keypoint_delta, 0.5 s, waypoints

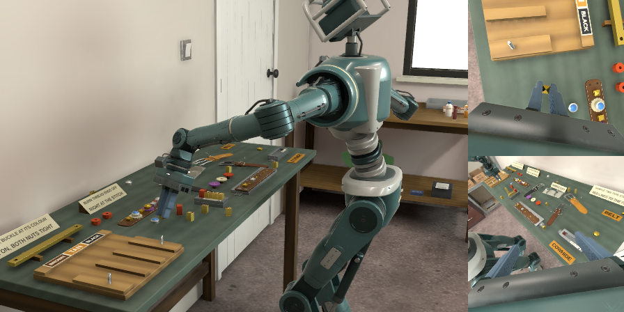R 322 374 2241, -66 62 -42, -53 1 85, 110. L -195 567 1458, -30 91 -29, -71 -1 70, 15. Base. Camera 632, 0 27 96, 100 0 0

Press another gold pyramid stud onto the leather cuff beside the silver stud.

R500500500 L569476594499499513470498527
